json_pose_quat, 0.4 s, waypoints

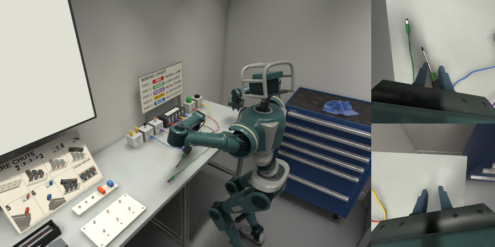R 347 -386 942, 17 -50 -85, -95 -32 0, 27. L 372 264 947, 19 49 -85, 93 -36 0, 27. Base. Camera -299 1127 1774, 51 -69 -52, -80 -60 0
{"right": {"position": [0.347, -0.386, 0.942], "rotation": [0.160, 0.782, -0.561, 0.221], "gripper": 0.027}, "left": {"position": [0.372, 0.264, 0.947], "rotation": [0.154, -0.794, -0.543, -0.226], "gripper": 0.027}, "base": [0.000, 0.000, 0.000]}

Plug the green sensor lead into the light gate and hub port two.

{"right": {"position": [0.346, -0.386, 0.942], "rotation": [0.160, 0.782, -0.560, 0.221]}, "left": {"position": [0.371, 0.265, 0.947], "rotation": [0.153, -0.794, -0.543, -0.226]}, "base": [-0.030, 0.059, 0.000]}
